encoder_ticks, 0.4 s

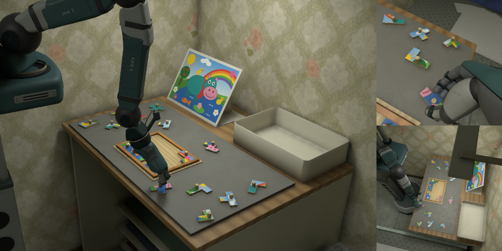R joints 38 61 128 -32 56, 382 -205 70, 30 40 -87, 10 -92 -38, 27, tips 15 26 124, 21 68 125, 4 68 125. Torso joints 808. Camera -152 -1271 850, 46 77 -45, 86 -50 2
2480,2738,3508,1688,2684,27,15,26,124,21,68,125,4,68,125,808

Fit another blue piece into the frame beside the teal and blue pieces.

2453,2769,3538,1486,2263,27,15,26,124,21,68,125,4,68,125,808
